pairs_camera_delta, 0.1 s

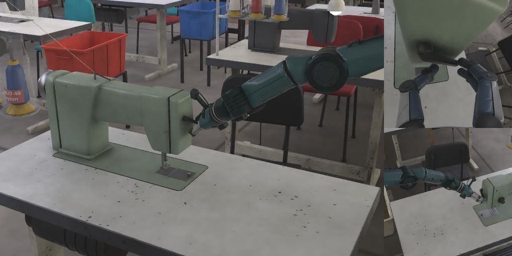R 13 -7 1403, -44 25 86, 58 -65 49, 29, tips 0 -22 122, 10 22 123, -10 22 123. Camera 685, -1 -93 -38

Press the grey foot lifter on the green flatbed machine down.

position x=-4 y=+11 z=-5 rotation rx=-6.4 ry=-1.3 rz=+3.2 grip=+1 thumb thumb_x=+0 thumb_y=+0 thumb_z=+0 index index_x=+0 index_y=+0 index_z=+0 middle middle_x=+0 middle_y=+0 middle_z=+0
